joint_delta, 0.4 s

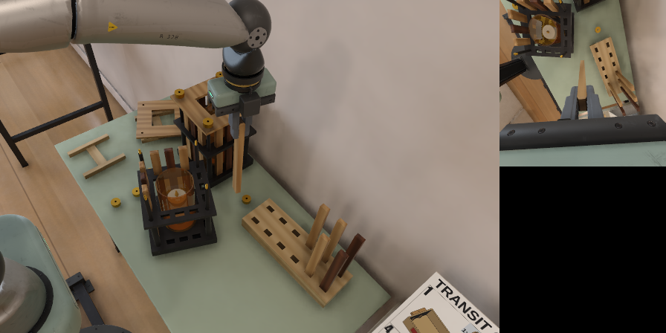R joints -9 18 -17 91 6 71 95, 544 -40 452, 1 0 -100, 97 -25 1, 11. Torso joints 592. Base. Camera 214 -436 985, 42 46 -78, 78 -62 6

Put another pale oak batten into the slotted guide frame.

R424439511514477549663489 B500500500
